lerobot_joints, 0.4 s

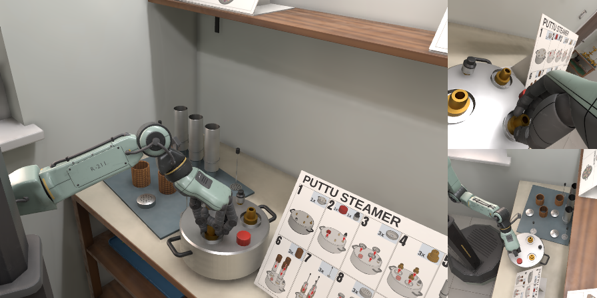R joints 89 -1 108 -22 -76 36, 33 -481 132, 0 -2 -100, -58 -82 2, 15, tips 14 39 148, 30 72 149, 9 75 148, -13 48 73. Torso joints 828. Base. Camera -641 -213 752, 80 -35 -49, -38 -92 3
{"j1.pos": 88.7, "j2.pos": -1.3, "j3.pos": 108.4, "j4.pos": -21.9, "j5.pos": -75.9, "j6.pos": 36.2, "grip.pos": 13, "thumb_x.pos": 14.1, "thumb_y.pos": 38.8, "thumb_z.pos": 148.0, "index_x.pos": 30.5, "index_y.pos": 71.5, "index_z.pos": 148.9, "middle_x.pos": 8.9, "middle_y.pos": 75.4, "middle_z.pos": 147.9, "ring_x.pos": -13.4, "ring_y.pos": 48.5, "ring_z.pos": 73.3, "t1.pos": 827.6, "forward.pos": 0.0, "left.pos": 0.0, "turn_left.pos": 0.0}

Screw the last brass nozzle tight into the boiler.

{"j1.pos": 81.7, "j2.pos": 6.3, "j3.pos": 98.2, "j4.pos": -36.3, "j5.pos": -94.4, "j6.pos": 71.0, "grip.pos": 1, "thumb_x.pos": 21.1, "thumb_y.pos": 57.8, "thumb_z.pos": 143.0, "index_x.pos": 28.9, "index_y.pos": 66.2, "index_z.pos": 146.7, "middle_x.pos": 7.8, "middle_y.pos": 67.2, "middle_z.pos": 146.5, "ring_x.pos": -13.5, "ring_y.pos": 50.3, "ring_z.pos": 68.4, "t1.pos": 826.7, "forward.pos": -0.1, "left.pos": 0.1, "turn_left.pos": 0.0}
